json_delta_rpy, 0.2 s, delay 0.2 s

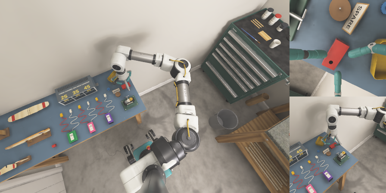R 583 -129 7, 0 0 -100, 100 -6 0, 46, tips 0 -29 167, 25 15 167, -26 15 167. Camera 137 -35 890, 31 -18 -93, -51 -86 0

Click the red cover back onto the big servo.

{"arm": {"position": {"x": 0.2, "y": -0.2, "z": -7.6}}}
